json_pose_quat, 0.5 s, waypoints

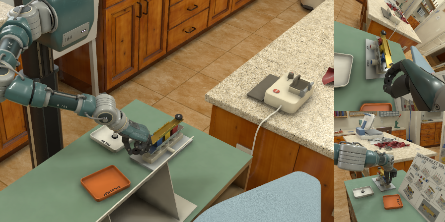R 524 -149 935, -1 0 -100, 59 81 -1, 18, tips 15 30 124, 24 62 125, 6 63 125, -10 43 56, -22 42 51. Base. Camera 1312 -1154 2045, -45 67 -59, 81 59 5
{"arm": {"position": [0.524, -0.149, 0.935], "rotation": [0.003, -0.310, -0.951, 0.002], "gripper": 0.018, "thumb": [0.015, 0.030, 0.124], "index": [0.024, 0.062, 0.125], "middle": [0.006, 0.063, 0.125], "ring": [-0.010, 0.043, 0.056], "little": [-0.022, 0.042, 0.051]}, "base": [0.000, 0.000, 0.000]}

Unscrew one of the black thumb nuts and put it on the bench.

{"arm": {"position": [0.523, -0.148, 0.889], "rotation": [0.002, -0.606, -0.796, 0.003], "gripper": 0.003, "thumb": [0.017, 0.045, 0.120], "index": [0.023, 0.055, 0.123], "middle": [0.006, 0.057, 0.123], "ring": [-0.011, 0.043, 0.056], "little": [-0.021, 0.041, 0.051]}}
